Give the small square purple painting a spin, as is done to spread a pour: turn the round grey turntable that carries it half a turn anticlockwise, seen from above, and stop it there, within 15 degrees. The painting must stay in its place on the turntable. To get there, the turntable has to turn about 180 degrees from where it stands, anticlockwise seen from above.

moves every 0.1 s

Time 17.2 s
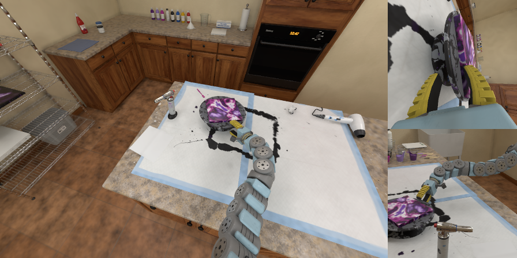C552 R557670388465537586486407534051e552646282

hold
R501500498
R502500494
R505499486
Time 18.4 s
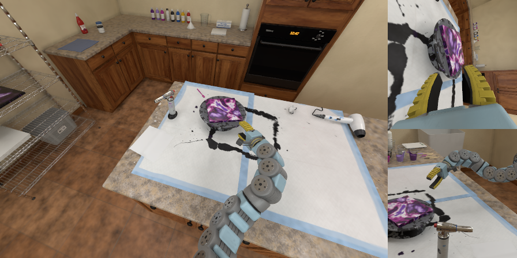C552 R562648368479538590492407537051e540650272

R498474498500503500500
R499484500501502500500
R498494501
hold
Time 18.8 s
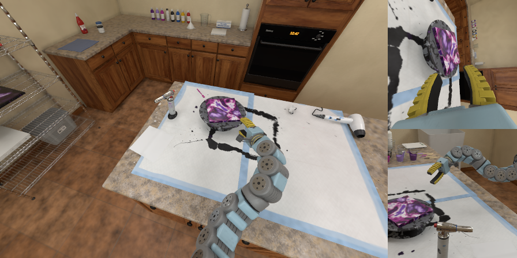C552 R562642368482537591493407537051e539647273

R500500500500500500500
hold
hold
hold
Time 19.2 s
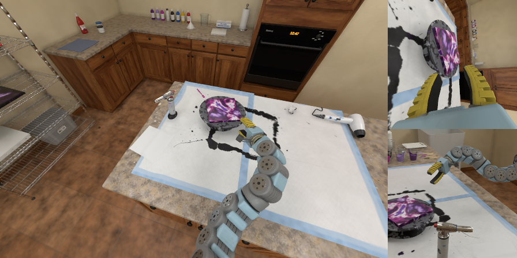C552 R562642367482537591493407537051e539647273

hold
hold
hold
hold
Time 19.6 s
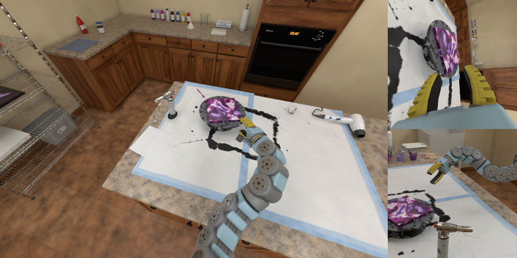C552 R562642367482537591493407537051e539647273

done
